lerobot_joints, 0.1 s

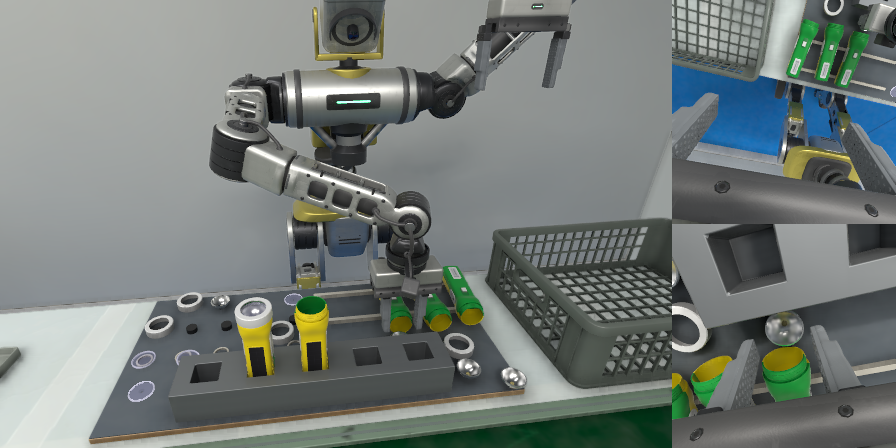R joints 84 4 -106 76 88 -73 73, 446 32 68, 0 0 -100, 0 -100 0, 47. L joints -12 135 45 107 -40 97 -137, 326 237 452, 0 0 -100, 0 -100 0, 110. Torso joints 464. Base. Camera 957 -138 520, -89 10 -44, 12 99 -2
{"right_j1.pos": 84.2, "right_j2.pos": 4.0, "right_j3.pos": -106.1, "right_j4.pos": 75.7, "right_j5.pos": 88.4, "right_j6.pos": -72.8, "right_j7.pos": 72.9, "right_grip.pos": 43, "left_j1.pos": -12.2, "left_j2.pos": 135.0, "left_j3.pos": 44.7, "left_j4.pos": 106.8, "left_j5.pos": -40.1, "left_j6.pos": 96.9, "left_j7.pos": -136.7, "left_grip.pos": 100, "t1.pos": 463.8, "forward.pos": 0.0, "left.pos": 0.0, "turn_left.pos": 0.0}

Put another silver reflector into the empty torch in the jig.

{"right_j1.pos": 83.8, "right_j2.pos": 4.0, "right_j3.pos": -106.2, "right_j4.pos": 75.5, "right_j5.pos": 88.0, "right_j6.pos": -72.5, "right_j7.pos": 72.9, "right_grip.pos": 43, "left_j1.pos": -12.3, "left_j2.pos": 135.0, "left_j3.pos": 44.7, "left_j4.pos": 106.8, "left_j5.pos": -40.1, "left_j6.pos": 96.9, "left_j7.pos": -136.7, "left_grip.pos": 100, "t1.pos": 463.8, "forward.pos": 0.1, "left.pos": 0.0, "turn_left.pos": 0.0}
